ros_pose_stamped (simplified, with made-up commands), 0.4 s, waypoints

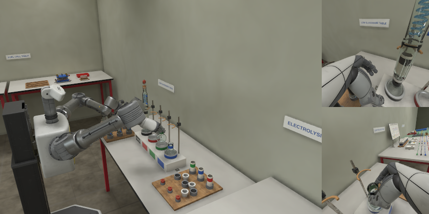R 648 -170 251, 66 25 -71, 35 -94 0, 18, tips 15 26 134, 16 71 135, 7 49 67, -11 46 60. L 635 250 178, 38 -43 -82, -74 -67 1, 68, tips 12 -9 134, 25 -92 136, 7 -93 135, -11 -44 71. Base. Camera 13 -1412 924, 43 83 -35, 89 -46 -2
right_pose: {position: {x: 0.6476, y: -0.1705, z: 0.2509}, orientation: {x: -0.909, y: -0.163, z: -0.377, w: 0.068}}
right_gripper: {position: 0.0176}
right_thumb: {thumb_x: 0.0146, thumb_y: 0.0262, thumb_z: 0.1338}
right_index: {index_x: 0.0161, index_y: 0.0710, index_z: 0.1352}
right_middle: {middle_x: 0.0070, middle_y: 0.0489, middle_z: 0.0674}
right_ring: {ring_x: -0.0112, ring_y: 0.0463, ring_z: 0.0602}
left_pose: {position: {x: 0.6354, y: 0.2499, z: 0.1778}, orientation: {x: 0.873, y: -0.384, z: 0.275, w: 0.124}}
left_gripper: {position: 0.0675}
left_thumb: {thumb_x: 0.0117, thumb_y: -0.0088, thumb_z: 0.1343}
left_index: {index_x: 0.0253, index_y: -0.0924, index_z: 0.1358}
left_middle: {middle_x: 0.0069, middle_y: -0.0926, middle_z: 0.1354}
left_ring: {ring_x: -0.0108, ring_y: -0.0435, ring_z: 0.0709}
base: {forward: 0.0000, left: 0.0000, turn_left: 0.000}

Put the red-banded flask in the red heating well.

right_pose: {position: {x: 0.6895, y: -0.0777, z: 0.2056}, orientation: {x: -0.910, y: -0.163, z: -0.376, w: 0.068}}
right_gripper: {position: 0.0023}
right_thumb: {thumb_x: 0.0146, thumb_y: 0.0443, thumb_z: 0.1287}
right_index: {index_x: 0.0190, index_y: 0.0524, index_z: 0.1293}
right_middle: {middle_x: 0.0070, middle_y: 0.0481, middle_z: 0.0680}
right_ring: {ring_x: -0.0112, ring_y: 0.0457, ring_z: 0.0603}
left_pose: {position: {x: 0.7289, y: 0.3640, z: 0.1608}, orientation: {x: 0.854, y: -0.437, z: 0.251, w: 0.127}}
left_gripper: {position: 0.0677}
left_thumb: {thumb_x: 0.0121, thumb_y: -0.0080, thumb_z: 0.1343}
left_index: {index_x: 0.0252, index_y: -0.0925, index_z: 0.1358}
left_middle: {middle_x: 0.0069, middle_y: -0.0923, middle_z: 0.1355}
left_ring: {ring_x: -0.0108, ring_y: -0.0434, ring_z: 0.0703}
base: {forward: 0.0000, left: -0.0001, turn_left: 0.000}
